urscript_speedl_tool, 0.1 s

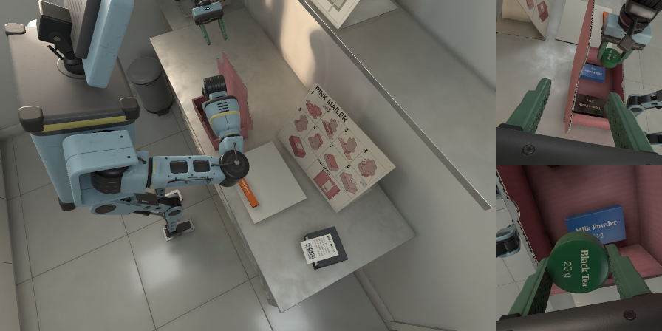R -117 955 664, -1 100 -1, 91 1 42, 57. L -125 768 926, 33 58 -74, -91 -2 -42, 60. Base. Camera 1071, 0 90 43, 100 0 0

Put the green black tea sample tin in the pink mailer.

speedl(in_tool([0.239, 0.016, 0.011, 0.00, 0.00, 0.00]), a=5) # right
rq_move(146) # right
speedl(in_tool([0.000, 0.000, 0.000, 0.00, 0.00, 0.00]), a=5) # left
rq_move(115) # left
set_base([0.000, 0.000, 0.00])
